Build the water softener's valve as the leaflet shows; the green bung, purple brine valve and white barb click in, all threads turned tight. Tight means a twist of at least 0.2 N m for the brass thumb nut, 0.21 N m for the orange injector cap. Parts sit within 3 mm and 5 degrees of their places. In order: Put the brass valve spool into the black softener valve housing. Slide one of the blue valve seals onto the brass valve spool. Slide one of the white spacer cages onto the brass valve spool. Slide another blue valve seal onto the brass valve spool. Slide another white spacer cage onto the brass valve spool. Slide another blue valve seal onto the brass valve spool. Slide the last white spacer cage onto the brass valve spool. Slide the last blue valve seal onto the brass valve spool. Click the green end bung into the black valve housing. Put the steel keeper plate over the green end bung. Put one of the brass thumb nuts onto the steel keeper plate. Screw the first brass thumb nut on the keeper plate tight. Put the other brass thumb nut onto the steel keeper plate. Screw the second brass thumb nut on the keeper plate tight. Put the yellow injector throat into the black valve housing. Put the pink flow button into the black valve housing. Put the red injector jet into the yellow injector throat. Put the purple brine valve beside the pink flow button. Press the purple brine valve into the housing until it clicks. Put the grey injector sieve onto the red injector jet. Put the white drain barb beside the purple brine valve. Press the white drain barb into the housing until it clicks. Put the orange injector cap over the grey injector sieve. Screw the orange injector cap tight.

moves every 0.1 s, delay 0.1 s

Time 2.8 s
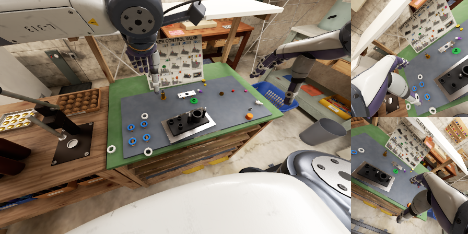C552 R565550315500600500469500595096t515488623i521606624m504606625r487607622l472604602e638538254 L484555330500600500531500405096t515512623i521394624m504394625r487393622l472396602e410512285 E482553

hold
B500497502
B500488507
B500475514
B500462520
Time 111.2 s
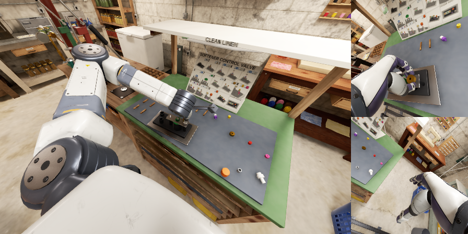C546 R607552226500600500560500580096t515488623i521606624m504606625r487607622l472604602e598540132 L514608346501600503487503401018t515471624i523438625m506437625r490457556l478459551e434541348 E537547

L500505500
hold
hold
L500500500501509500500t502475491i498513495m500512495
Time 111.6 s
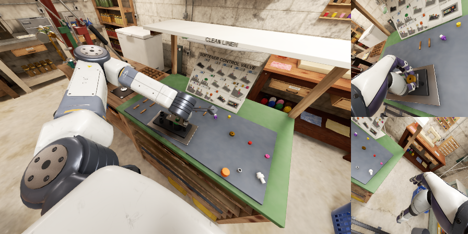C546 R607552226500600500560500580096t515488623i521606624m504606625r487607622l472604602e598540132 L514610346501600503487503401018t515471624i523438625m506437625r490457556l478459551e435542349 E537547

L500500500500521500500t502474490i498514494m500513494
L499500500500538500500t502473490i498514495m500514494e454505482
L499500500500550500500
L498500500500552499500
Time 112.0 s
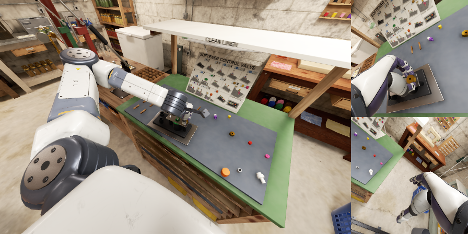C546 R607552226500600500560500580096t515488623i521606624m504606625r487607622l472604602e598540132 L514610346501600502454503411017t515470624i524439625m506438625r490457556l478459551e426543345 E537547

L499501499499549499500
L499501499499545499500
L499501499500542499500e486500489
L499500500500538499500
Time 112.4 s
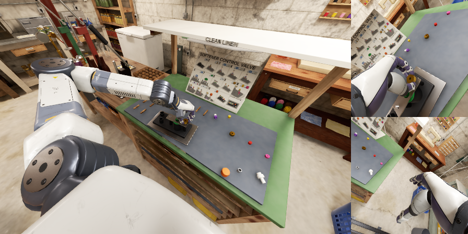C546 R607552226500600500560500580096t515488623i521606624m504606625r487607622l472604602e599540132 L514610346503600500409503458017t515470624i524438625m506437625r490457556l478459551e410547336 E537547

L499500500500538500500
L499501500499538500500e506505505
L499500500499538500500e509511508
L499500500499540499500
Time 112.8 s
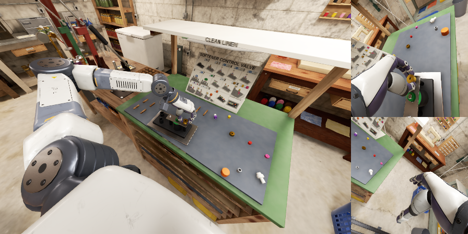C546 R607553226500600500560500580096t515488623i521606624m504606625r487607622l472604602e598540132 L514610346503600499400503507017t515470624i524438625m506437625r490457556l478459551e409547336 E537547

L499500500500546499500
L499500500500553500500
L500500500500557500500
L500500500500560500500
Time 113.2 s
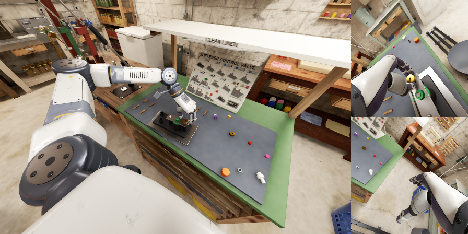C546 R607552226500600500560500580096t515488623i521606624m504606625r487607622l472604602e598540132 L514610346502600498418503558017t514470624i524438625m506437625r490457556l478459551e418550342 E537547

L500500500500561500500
L499500500500560500500e555500517
L500500500500560500500e555493513
L500500500500560501500
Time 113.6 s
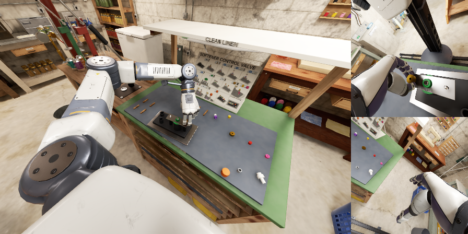C546 R607552226500600500560500580096t515488623i521606624m504606625r487607622l472604602e598540132 L514610346500600497496504600017t514470624i524439625m506437625r490457556l478459551e438551350 E537547

L500500500500560501500e546492505
L500500500500557501500e541486502
L499499500501539501500
L499499500501517500500e510489499
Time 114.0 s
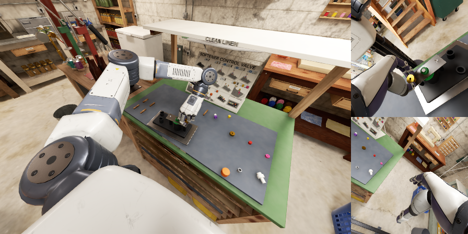C546 R607552226500600500560500580096t515488623i521606624m504606625r487607622l472604602e599540132 L514610347497600497568504573017t514470624i524439625m506438625r490457556l478459551e456547353 E537547

L499500500500504500500
hold
hold
L499499499502494499500t501485496i499508498m500508497
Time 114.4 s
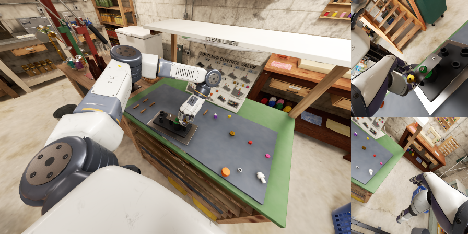C546 R607552226500600500560500580096t515488623i521606624m504606625r487607622l472604602e599540132 L514609347497600498574504568017t514470624i524439625m506438625r490457556l478459551e460544352 E537547

L498499498503487497500t500499500i500501500m500501500
L499499498502470497500t500502500i500498500m500498500
L499500498501454498500t500503500i500496500m500496500e468502498
L500500499500444500500t500503500i500495500m500495500
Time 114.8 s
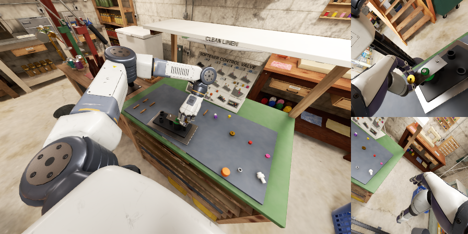C546 R607552226500600500560500580096t515488623i521606624m504606625r487607622l472604602e599540132 L514609346500600500553500585022t514474625i524437626m506436625r490457556l478459551e455544353 E537547

L500500500500443500500
L501500500500442500500m500498500e454503491
L501500500500442499500t501500500i500498500r500501502l500501502
L501499500500442499500t501499500r500502506l500502505
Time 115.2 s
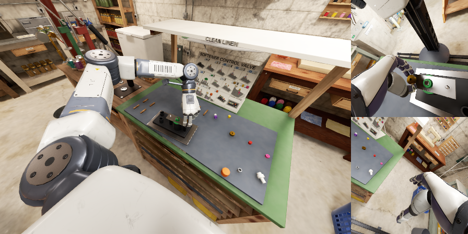C546 R607552226500600500560500580096t515488623i521606624m504606625r487607622l472604602e599540132 L514610346499600500489499599028t514476625i524433626m506432626r490457556l478459551e439546350 E537547

L500500500500443499500r500501504l500501504e451502481
L500500501500443499500r500503504
L500500501501444499500r500502504l501500502
L500499500501449499500e469497481
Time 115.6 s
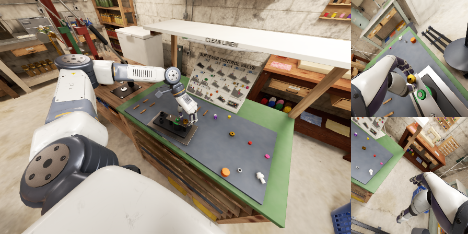C546 R607553226500600500560500580096t515488623i521606624m504606625r487607622l472604602e598540132 L514610346499600500416499555028t515475625i524432626m506432626r490460561l478460555e421547344 E537547

L501499500500455499500
L501499500500458499500r500500502l500500502
L501500500500459500500r500499501
L500500500500460500500r500499501l500500502e495508497
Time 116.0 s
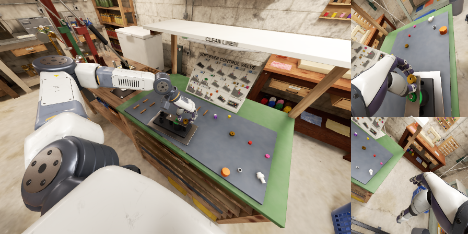C546 R607552226500600500560500580096t515488623i521606624m504606625r487607622l472604602e599540132 L514610346499600500400499496028t515475625i524432626m506432626r490461565l479460558e411546337 E537547

L500500501501460500500r500499501
L500500501501457500500
L501499501501455500500
L501499501500451500500
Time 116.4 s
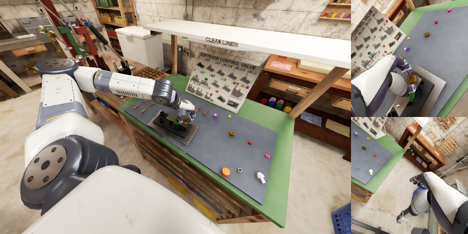C546 R607552226500600500560500580096t515488623i521606624m504606625r487607622l472604602e599540132 L514610347500600500418499443028t515475625i524432626m506432626r490460566l478460559e411548338 E537547

L500500501500447500500e546492523
L500500501501443500500
L500500501501442501500
L500500500501457501500
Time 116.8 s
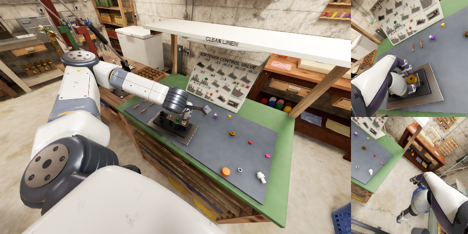C546 R607552226500600500560500580096t515488623i521606624m504606625r487607622l472604602e599540132 L514609347501600500475500403028t515475625i524432626m506432626r490460566l478460559e426545346 E537547

L500500500500478502500
L499500500500494502500
hold
hold
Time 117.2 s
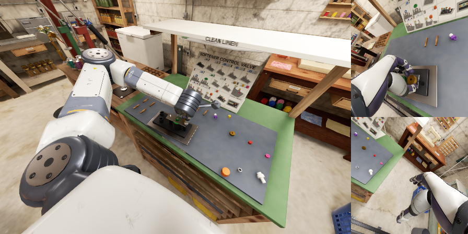C546 R607552226500600500560500580096t515488623i521606624m504606625r487607622l472604602e599540132 L514609347500600500504500400028t515475625i524432626m506432626r490460566l478460559e438545350 E537547

L500501500t500494500i500506500m500505500
L500501500500501500500
Lt500499500i500506500m500505500
L499500500500501500500t501496499i499502499m500501499
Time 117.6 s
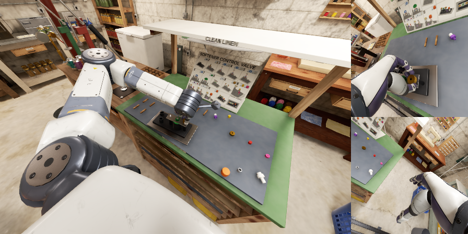C546 R607552226500600500560500580096t515488623i521606624m504606625r487607622l472604602e599540133 L514609347500600500503500400022t515473625i524437626m506436626r490460566l478460559e438545350 E537547

L500501501500502500500t501486496i499505498m500504498r500500498l501500499
L500501500500506500500t502476492i498510497m500509496r500500497l500500497
L500500500500524500500t503470489i498513496m500511495l501500497e474499492
L500500501499544500500t503472489r500500497
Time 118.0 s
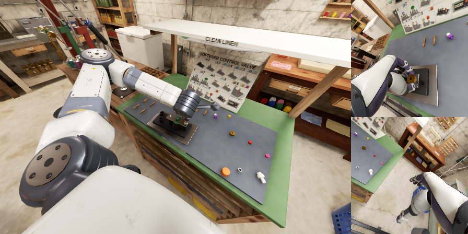C546 R607552226500600500560500580096t515488623i521606624m504606625r487607622l472604602e599540132 L514609347500600500497500400018t515471624i524438625m506438624r490460564l479460557e437545350 E537547

L500500501499555500500t502475492i498512496r500500497l501499498
L500500501500557499500t503472490i498513495m499512495l500500498e444507473
L501500500500552499500r500500497l500500498
L501500500500548499500l500500498e469500481
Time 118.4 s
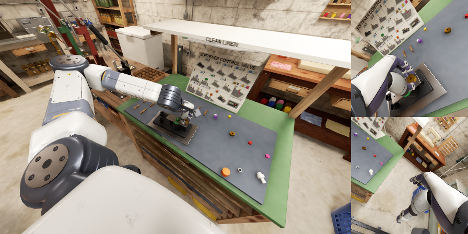C546 R607552226500600500560500580096t515488623i521606624m504606625r487607622l472604602e599540132 L514610347499600500432499427017t515470624i524438625m506438624r490460561l479460555e418547342 E537547

Re499498500 L500501500500545499500r500499497l500499498
L500500500499543499500
L500500500499541499500
L501500500500540499500r499499498l500499498
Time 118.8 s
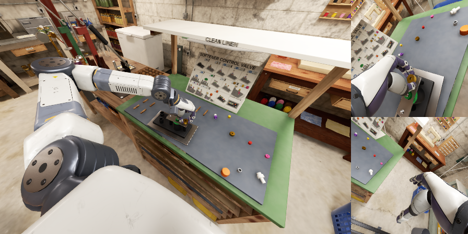C546 R607552226500600500560500580096t515488623i521606624m504606625r487607622l472604602e599540132 L514610346499600500404499472017t515470624i524438625m505438624r490459558l479459553e410547337 E537547

L501500499500541499500
L501500499500543499500e515508511
L501500499500546500500r500498499
L500500499500552500500
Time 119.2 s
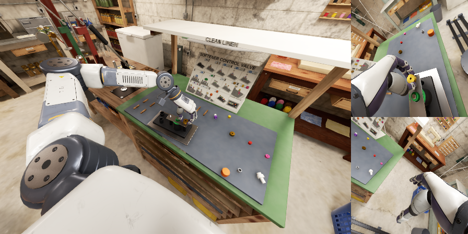C546 R607552226500600500560500580096t515488623i521606624m504606625r487607622l472604602e598540132 L514610346500600500406500533017t515470624i524438625m505438624r490458556l478458551e413548339 E537547

L500500499500557500500
L500500498499559500500t502476491i498512496m500510495
L500500498499560500500t502474490i497513495m500511495e550498519
L500500498500560500500t503473489m500512494
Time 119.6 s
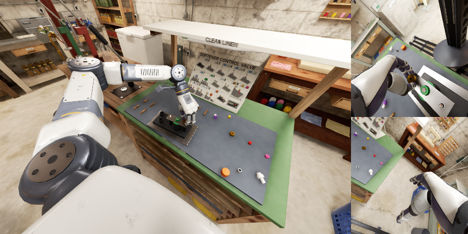C546 R607552226500600500560500580096t515488623i521606624m504606625r487607622l472604602e598540132 L514610346500600500454500589017t514470624i524438625m505438624r490457556l478458551e427550346 E537547

L499500498500559501500t503472489m500511495e552495513
L499500498500559501500e548492509
L499500499500547501500
L499500499501526501500
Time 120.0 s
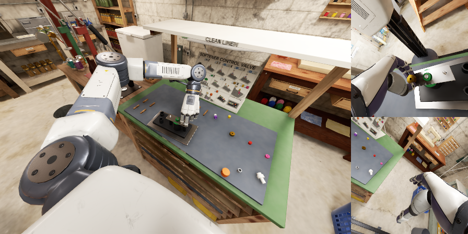C546 R607552226500600500560500580096t515488623i521606624m504606625r487607622l472604602e598540132 L514610346501600499523500597017t514471624i523439625m505439624r490457556l478458551e446548352 E537547

hold
hold
hold
L499500499500495500500t502478493i499510497m500508497
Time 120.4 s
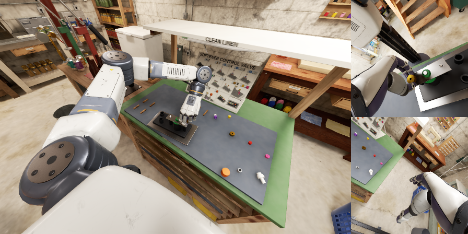C546 R607552226500600500560500580096t515488623i521606624m504606625r487607622l472604602e598540132 L514610346500600500544500590017t515471624i523438625m505439624r490457556l478458551e451547352 E537547

L499500499500488500500t500493498i500503499m500503499
L499500498501471500500t500501500i500499500m500499500
L500500498501454501500t500503500i499497500m500497500e464501494
L500500499500443501500t501504500i499495500m500495500
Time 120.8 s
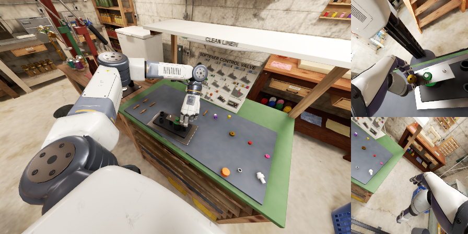C546 R607552226500600500560500580096t515488623i521606624m504606625r487607622l472604602e598540132 L514610346500600500520500598020t513473625i524438625m506438624r490457556l478458551e448548352 E537547

L499500501500442500500m500496500e451500487
L499500501500442500500i500498500
L500500501501442500500m500499500r500502502l500501502
L500500500501441500500t500499500i501499501r500501504l500501503e452498478
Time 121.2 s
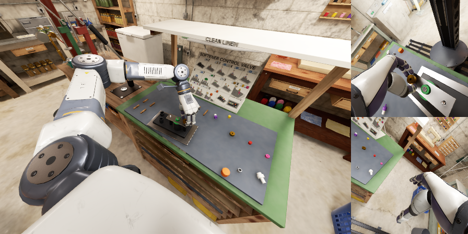C546 R607552226500600500560500580096t515488623i521606624m504606625r487607622l472604602e599540132 L514610346499600500445500584028t514476624i523433625m506434624r490457556l478458551e430548348 E537547

L500500500501442499500m501499501r500502507l501503504
L500499500500447499500i500499500m501499501l501502505
L500499500500454499500r500500504l500500503
L501500501501457499500m500499500r500500502l500500503
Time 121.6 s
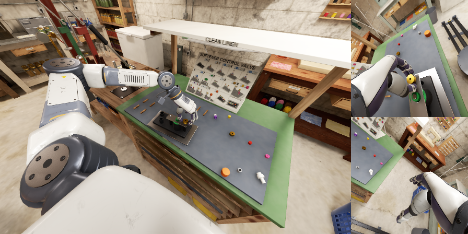C546 R607552226500600500560500580096t515488623i521606624m504606625r487607622l472604602e599540132 L514610346499600499403499524028t515475624i524432625m506432625r490459563l479461556e414548340 E537547

L501500501501459500500r500500502
L500500500500460500500
L500500500500459500500r500500502l501500502
L500500500501457500500r500501501
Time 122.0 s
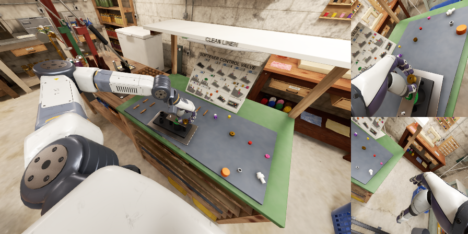C546 R607552226500600500560500580096t515488623i521606624m504606625r487607622l472604602e598540132 L514610347499600500403499476028t515475624i523432625m506432625r490459565l478461558e410549337 E537547

L501499501501455500500
L501499501501451500500e531494519
L500500501501447500500
L500500501501443500500
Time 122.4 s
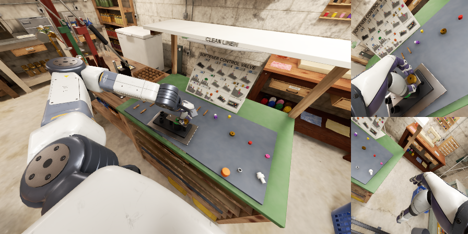C546 R607552226500600500560500580096t515488623i521606624m504606625r487607622l472604602e599540132 L514610347500600499441500420028t515475624i523432625m506432625r490460566l479461560e416548341 E537547

L500500501500442501500e563493525
L500500500500458501500
L500500500501479501500
hold
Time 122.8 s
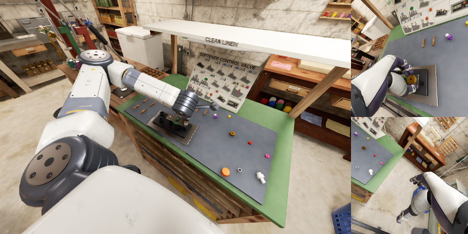C546 R607552226500600500560500580096t515488623i521606624m504606625r487607622l472604602e598540132 L514610347501600500502500400028t515475624i523432625m506432625r490460566l479461560e436546349 E537547

L498500500500499501500
hold
Lt500495500i500504500m500505500
hold
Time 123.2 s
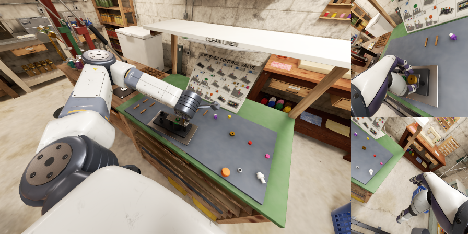C546 R607552226500600500560500580096t515488623i521606624m504606625r487607622l472604602e599540132 L514610347500600500504500400028t515475624i523432625m506432625r490460566l479461560e438546350 E537547

Lt501499500i500504500m500505500
L500500500500501500500i500504500m500505500
L500501500500502500500t501494498i500501499m500502499
L500501500499502500500t502482495i499505498m500505497r500499498l500500498
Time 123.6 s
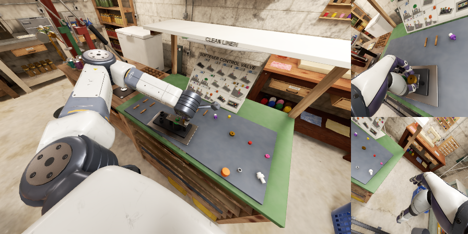C546 R607552226500600500560500580096t515488623i521606624m504606625r487607622l472604602e599540132 L514610347500600500503500400022t515474625i523437625m506438626r490460566l479461560e438546350 E537547

L500500500499509500500t502474492i499509497m499509496r500500497l500500497
L500500500500528500500t503474492i499511497m499510496r500500497
L501500501500546500500t503473490i498512496m499511495r500500497l501500497e451503482
L501500501500556500500i498513496m500511495r500500497
